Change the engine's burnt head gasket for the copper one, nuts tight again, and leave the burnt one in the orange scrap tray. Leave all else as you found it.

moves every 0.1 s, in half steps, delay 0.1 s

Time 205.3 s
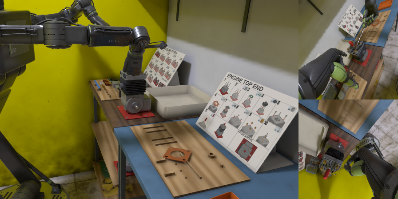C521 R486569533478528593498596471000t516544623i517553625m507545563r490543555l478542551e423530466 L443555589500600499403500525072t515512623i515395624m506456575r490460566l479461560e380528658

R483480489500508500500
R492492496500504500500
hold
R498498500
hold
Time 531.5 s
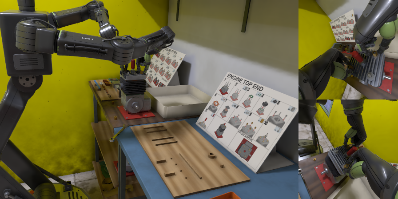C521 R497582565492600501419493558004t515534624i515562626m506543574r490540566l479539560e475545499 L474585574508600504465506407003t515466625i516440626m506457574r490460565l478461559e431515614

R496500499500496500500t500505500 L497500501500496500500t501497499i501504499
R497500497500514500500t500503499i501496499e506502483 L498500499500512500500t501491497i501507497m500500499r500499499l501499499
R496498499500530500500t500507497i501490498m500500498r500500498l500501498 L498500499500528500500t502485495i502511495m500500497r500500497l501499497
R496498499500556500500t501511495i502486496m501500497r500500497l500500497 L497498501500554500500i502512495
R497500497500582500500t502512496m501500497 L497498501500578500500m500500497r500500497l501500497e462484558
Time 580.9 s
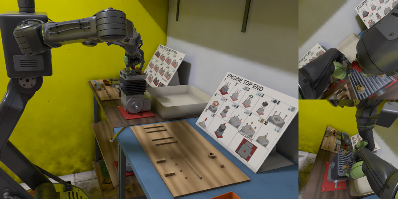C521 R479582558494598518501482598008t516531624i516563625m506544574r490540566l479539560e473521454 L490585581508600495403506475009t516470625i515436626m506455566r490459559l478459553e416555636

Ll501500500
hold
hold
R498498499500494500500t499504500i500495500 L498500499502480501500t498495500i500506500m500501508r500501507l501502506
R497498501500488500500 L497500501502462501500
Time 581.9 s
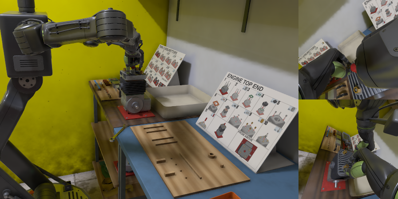C521 R479582559496598518508482598002t515535624i516559625m506544573r490540565l479539559e472518454 L490585581507600496405506471001t516465624i516440626m507457574r490460566l479461559e417556635

R496498500497538501500e491452518 L497500501501540498500t500487496i502516495
R494498500496538500500i502488496m500500497r500500497l501501497 L497500501499542497500m500500497r500500497l501500497
R494498498495540502500t502511497 L497500501498542499500m500500497r500500497l501499497
R496498499495546502500m500500497r499500497l500500498 L497500501500546500500m500500497
R496498500494560504500m500500497r499500497l500500498 L498500499500562500500m500500497r500500497l500500498
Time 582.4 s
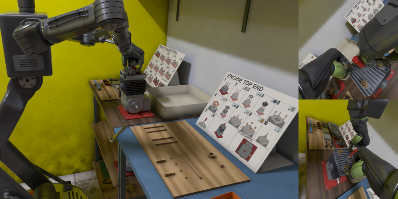C521 R479582559500599514544487589001t514536624i516559625m506544569r490540561l479540555e471512458 L490585581506600494401506511000t516464624i516441626m507457569r491460561l479460555e411556641

R496498500492576505500e513500552 L497500501500578500500m500500497r500500497l500500498e486482516
R496498500494582504500m500500497r500501497l500501498 L499500502498586499500
R496498500497582503500e509486580 L499500502498586499500m500500497r499499498l500499498
R496498499497584503500t503510497m500500497l500501498 L500500500498588499500
R496498499497588501500e499490600 L500500500500592500500
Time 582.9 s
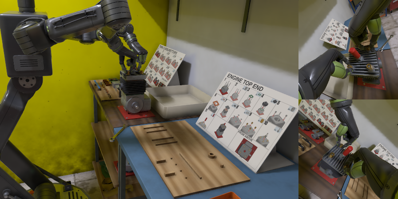C521 R479582559504600508593493535001t515536624i516559625m506545565r490541557l478541552e474510476 L490585581499600491437506578000t516464624i516441626m507456565r490459557l479460552e413553640

R494498498499590502500m500501498r500501499l500501499 L500500500500596500500m500499498r500499499l500499499
R494498498499592502500e489504598 L501500498498598499500
R494498498497586501500 L499500497498590499500e568468419
R494498500498572499500r500502499 L499500497501578498500t498488496m500499499r500498499
R494498498500548500500 L499500497501554498500
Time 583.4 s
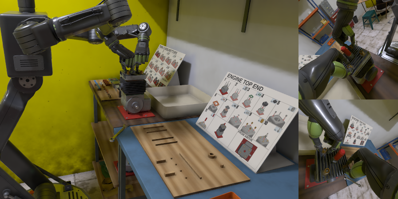C521 R479582559509600502591493458002t516535624i516559625m506546563r490542556l478542551e472511499 L490585581493600493516508598001t517464624i516441626m507455563r490458556l478459551e429548621

R494498498499522502500 L496500499500524500500
L496500499
hold
L496500499502500501500
Rt500505498i500494498 Lt498494498i501508498
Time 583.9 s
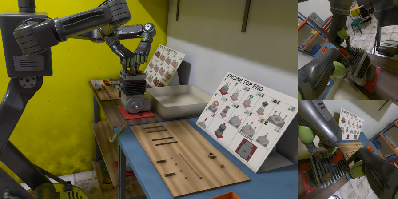C521 R479582559509600501586493449002t516536624i516559625m506546563r490543556l478542551e471512502 L490585581492600494526508596001t517464624i516441626m507455563r490457556l478459551e431546617

R494498498499496502500t500499500i500499500 L496500499502496501500t501500500i500500501
R494498498499486502500t500498500i500502500 L496500499502486501500t500502500i500498500
R497498497500472500500t500496500i500503500 L496500499500472500500t500504500i499496499
R497498497502448501500t500497500e508488456 L496500500500448500500t500506500i500495499m500500502r500501502l500501501
R499498497501420503500 L496500500502420501500t499506500i499496499m500503504r500503503l501503503
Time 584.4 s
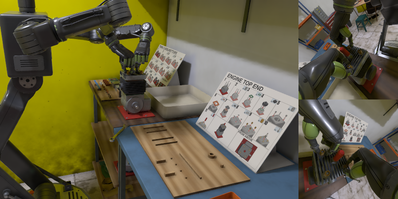C521 R479582558508600503595493470007t516532624i516562626m506546563r490543556l478542551e472511496 L491585581494600493504507600006t516467624i515437626m507455563r490457556l478459551e427549625

R499498497500404500500m500500501 L494500500500404500500i500499499m500501505r500502506l500502505e428518586
R499498497500404500500 L494500500500402500500t500505501i500501500m499501507r500501504
R499498497500408500500e503508399 L494500500499406502500i500501500l500500502
R500498496503412497500 L495500496497410501500m500500505r500500502l500499503
R500498496506414496500m500500502r500499502l500499501e495516411 L495502496498414499500m500500502e475512521
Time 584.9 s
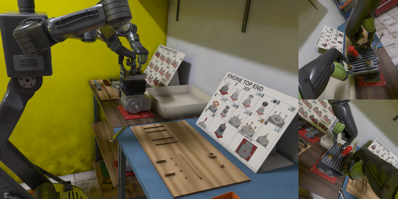C521 R478582559504600508584492554008t516532624i516563626m506545564r490543556l478542551e474511470 L490585582500600492426506567011t514472625i515436625m506457571r490459562l478461556e411550643

R501500496506422496500t500499500m500499503 L496502494500422500500t501501500m500500502r500500502e490538498
R501498498505436498500m500500502l500500501 L498502495500436500500m500500502r500500502l501500501e501548485
R501498498505446498500m500499501r500499502l501500501 L497500497500444500500r500500502e507540481
R501500498507450498500l501500502e488478485 L496500499500446500500t502499500r500500502
R499500497507452498500m500499503l501499503 L496500499501450498500l500501501
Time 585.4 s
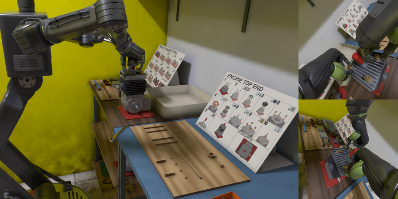C521 R478583558499599515537487592008t516531624i516563626m506544566r490542559l478541553e471510458 L490585581505600493401506513011t514472624i515436625m507457574r490460565l479460559e411558640

R500496500505458498500t499500501i499500500m500499505r500500503l500499504e497496497 L496500499501456498500
R501496503505464498500m500500505r500500504l500499504 L497500497500462500500t501499500
R500498500504464500500t499500500m500500505l500499504e516572478 L499500497500464500500
R499498497503468499500m500500502 L499500497500468500500
R497498497503482499500m500500502r499500502e508548490 L499500497502482501500t502499500
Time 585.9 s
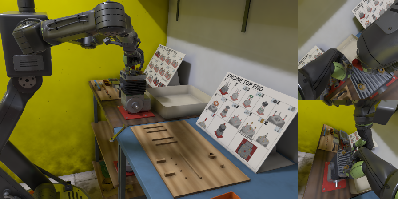C521 R479582559495598518504482598008t515531624i515563626m506543573r490541563l478539559e472519454 L490585581508600495403506478010t515471624i515436625m507457574r490460566l478461560e415559635

R496498499
Rr500500502
Rm500500501r500499501 L497500501
Rr500499501
Rt500502500i500497500r500499501 Lt500498500i500502500
